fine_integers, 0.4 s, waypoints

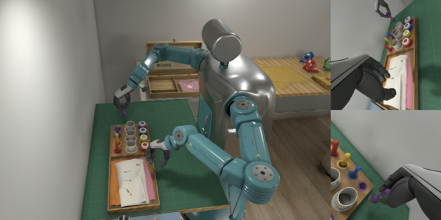R 544 -185 907, 0 -2 -100, 99 12 0, 7, tips 15 35 124, 21 55 126, 4 58 126. L 412 247 927, 12 13 -98, -71 71 0, 30, tips 15 -24 124, 21 -69 125, 4 -69 125. Base. Camera 517 932 1696, -15 -80 -59, -99 15 4
54361,-18507,90739,20746,23371,-209,667,1508,3483,12408,2138,5468,12554,447,5832,12556,41202,24694,92737,-11380,27523,1069,2974,1464,-2443,12392,2088,-6917,12541,366,-6917,12508,0,0,0

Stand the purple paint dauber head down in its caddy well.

57644,-13994,88910,20094,23764,-79,0,1408,4083,12308,2059,5176,12419,473,5459,12389,41183,24697,92759,-11379,27530,1056,2933,1478,-2437,12395,2083,-6894,12543,369,-6923,12505,13,-20,1
